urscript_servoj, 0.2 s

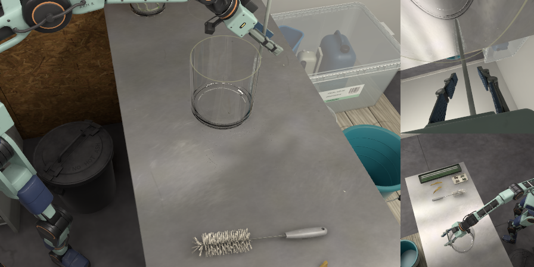R joints -53 66 6 39 -21 31 22, 561 713 235, 50 52 -69, -72 69 1, 60. Torso joints 445. Camera 847 -155 926, -32 54 -78, 86 51 1
servoj([-0.9311, 1.1497, 0.1058, 0.6813, -0.3705, 0.5357, 0.3756])
rq_move(144)
set_torso([0.445])

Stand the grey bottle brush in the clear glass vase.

servoj([-0.9345, 1.1038, 0.0928, 0.7606, -0.3746, 0.5038, 0.3966])
